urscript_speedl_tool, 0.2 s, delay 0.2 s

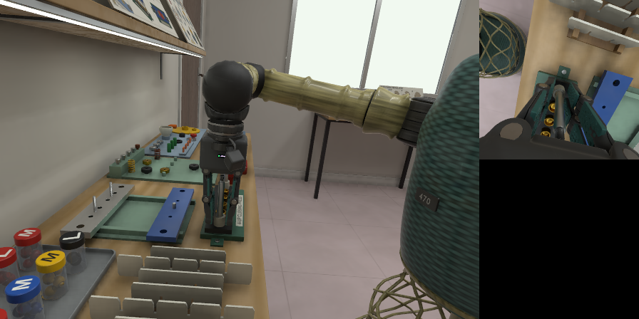R -18 262 500, 0 100 0, -100 0 1, 25. Base. Camera 315, 2 30 95, 100 -7 0

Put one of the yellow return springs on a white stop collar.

speedl(in_tool([-0.002, 0.001, -0.021, 0.00, 0.00, 0.00]), a=5)
rq_move(187)
set_base([0.000, 0.000, 0.00])
